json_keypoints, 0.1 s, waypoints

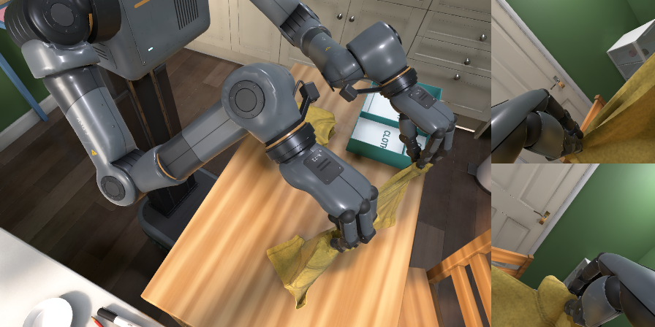R 634 -212 1144, 32 -7 -94, 92 -20 33, 0, tips 17 42 122, 24 57 124, 6 55 124, -13 50 121. L 695 31 1082, 32 -7 -94, -92 21 -33, 0, tips 16 -40 124, 24 -52 125, 6 -53 126, -13 -48 121. Base. Camera 626 -442 1541, -34 49 -80, 83 56 -1
{"right": {"points": [595.0, -203.9, 1257.3, 624.4, -209.8, 1140.7, 642.9, -213.9, 1147.3], "thumb": [17.0, 42.1, 121.7], "index": [24.4, 56.8, 124.4], "middle": [5.6, 54.7, 123.7], "ring": [-12.9, 50.5, 120.8]}, "left": {"points": [655.7, 40.0, 1195.5, 685.5, 33.6, 1079.0, 703.8, 29.3, 1085.6], "thumb": [15.6, -40.2, 124.4], "index": [23.9, -52.3, 125.4], "middle": [5.6, -53.1, 125.8], "ring": [-12.6, -48.1, 121.3]}, "base": [0.0, 0.0, 0.000]}

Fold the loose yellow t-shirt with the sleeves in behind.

{"right": {"points": [644.9, -203.9, 1308.1, 690.4, -204.5, 1196.6, 708.2, -205.3, 1205.6], "thumb": [20.0, 65.0, 110.8], "index": [23.4, 41.4, 118.0], "middle": [5.6, 47.9, 120.7], "ring": [-13.1, 51.3, 120.8]}, "left": {"points": [661.3, 43.9, 1246.5, 706.4, 43.1, 1134.8, 724.5, 42.1, 1144.0], "thumb": [21.2, -72.1, 109.4], "index": [22.0, -34.3, 117.5], "middle": [5.6, -42.1, 120.5], "ring": [-13.1, -48.3, 121.3]}, "base": [-0.3, 0.0, 0.000]}
